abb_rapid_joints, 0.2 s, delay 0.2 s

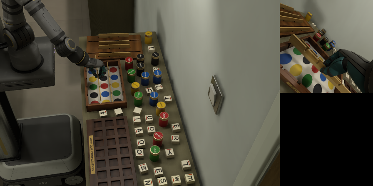R joints 52 -1 10 139 71 26 -103, 372 -163 80, 5 0 -100, 100 -1 5, 0, tips 13 32 105, 17 45 106, 4 46 105. Torso joints 489. Base. Camera 338 -1231 1139, 14 66 -74, 98 -18 3
MoveAbsJ [51.6,-0.6,10.2,139.0,70.8,26.5,-102.5], vmax, fine, tool0;
g_MoveTo 0.1;
Set_thumb [12.8,32.5,104.6];
Set_index [17.2,44.9,105.9];
Set_middle [3.9,45.6,105.5];
Set_torso [488.7];
Set_base [0.0,0.0,0.0];

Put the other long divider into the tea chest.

MoveAbsJ [51.4,0.5,10.3,139.7,74.6,25.0,-105.8], vmax, fine, tool0;
g_MoveTo 0.0;
Set_thumb [13.8,40.0,102.4];
Set_index [16.9,39.3,103.9];
Set_middle [4.0,43.0,104.4];
Set_base [0.2,0.2,0.0];
